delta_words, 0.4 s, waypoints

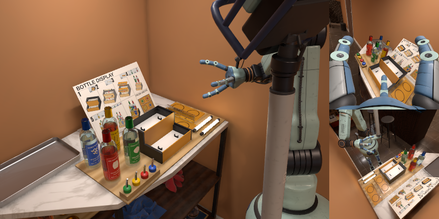R 165 448 980, -98 7 -19, -16 26 95, 142, tips 0 -82 147, 71 41 147, -71 41 147. Base. Camera 806, 0 51 86, 100 1 0

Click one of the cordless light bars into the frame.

R left 4 down 1 away 1 tipaway 0 B543535499
